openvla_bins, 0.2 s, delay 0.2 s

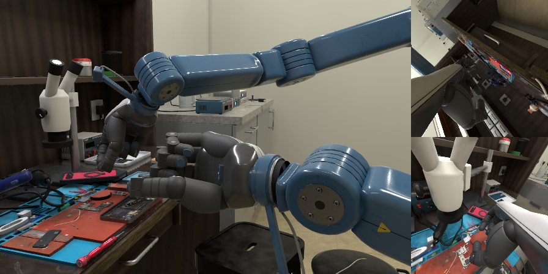R -250 76 816, -39 92 2, -34 -17 92, 19, tips 24 35 155, 25 91 157, 9 61 105, -14 57 94, -30 55 85. L -113 66 495, -100 -6 -6, 6 -1 -100, 3, tips 25 -49 155, 25 -84 157, 9 -62 105, -14 -57 94, -30 -56 85. Camera 307, 0 -98 -18

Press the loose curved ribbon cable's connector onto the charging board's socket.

127 137 130 126 129 127 13 128 129 128 128 128 128 128 128 128 128 128 128 128 128 128 122 123 140 106 129 144 7 128 128 128 128 128 128 128 128 128 128 128 128 128 128 128
